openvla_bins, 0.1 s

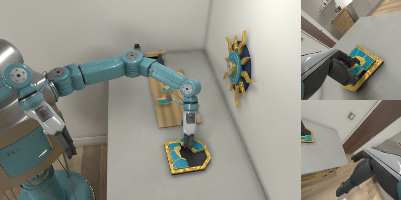R -264 123 807, 2 71 70, 71 49 -51, 96, tips 15 -12 123, 21 106 124, 4 106 125. L 150 167 1128, 2 72 70, -2 -70 72, 33, tips 15 -23 124, 24 -70 125, 6 -72 125. Camera 966, -2 -71 -70

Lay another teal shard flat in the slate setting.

128 128 128 128 128 128 255 128 128 128 128 128 128 128 128 128 128 129 128 128 128 129 49 128 128 128 128 128 128 128 128 128
